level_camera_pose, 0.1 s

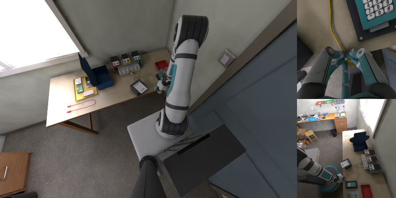R 103 830 549, -25 94 23, 54 33 -78, 20, tips 0 -15 143, 11 -4 142, 14 13 145, -15 13 145, -12 -4 142. Base. Camera 1692, 0 89 46, 100 0 0
R526708387475594523554533422020t500500500i500500500m500500500r500500500l500500500 B500500500

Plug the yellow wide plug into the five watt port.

R526708387475594523554533422027t500493503i510497505m499504502r502504501l491497504
